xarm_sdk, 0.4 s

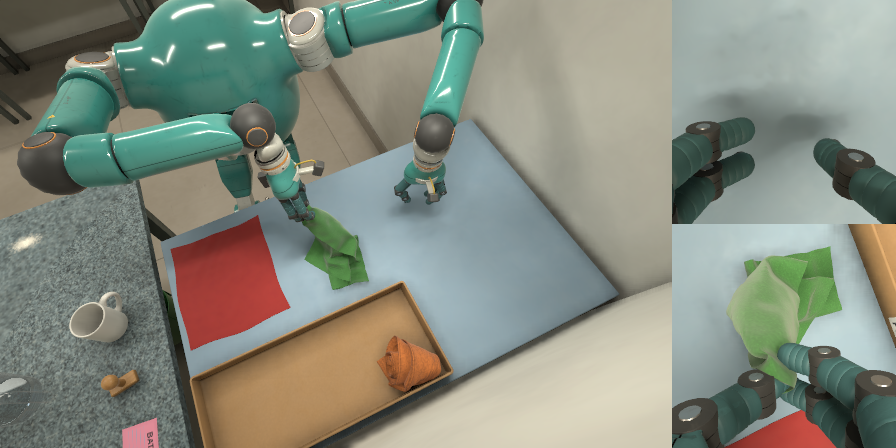R 438 129 191, 22 20 -96, 96 -21 18, 0, tips 0 -3 146, 12 5 147, -12 3 148. L 418 408 91, 0 3 -100, -19 -98 -3, 35, tips 0 26 145, 12 -25 146, -12 -25 146. Base. Camera 804 137 833, -44 7 -89, 25 97 -5
right.set_servo_cartesian([437.7, 128.7, 190.9, 169.5, -13.8, 79.9])
right.set_gripper_position(0)
right.move_thumb(0.0, -2.6, 145.8)
right.move_index(11.5, 4.6, 146.9)
right.move_middle(-11.5, 3.2, 148.0)
left.set_servo_cartesian([418.4, 408.5, 91.1, -178.1, 0.1, -10.7])
left.set_gripper_position(233)
left.move_thumb(0.0, 26.4, 145.2)
left.move_index(11.5, -25.2, 146.4)
left.move_middle(-11.5, -25.2, 146.3)
base.move(0.0, 0.0, 0.0)

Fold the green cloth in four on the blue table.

right.set_servo_cartesian([384.7, 96.1, 128.2, 173.7, -8.0, 79.1])
right.move_thumb(0.0, 15.4, 135.8)
right.move_index(11.5, -9.5, 139.7)
right.move_middle(-11.5, -14.3, 138.8)
left.set_servo_cartesian([418.5, 408.4, 91.1, -178.0, 0.1, -10.7])
left.set_gripper_position(236)
left.move_thumb(0.0, 26.7, 145.3)
left.move_index(11.5, -26.1, 146.6)
left.move_middle(-11.5, -25.3, 146.1)
base.move(-0.1, 0.1, 0.0)
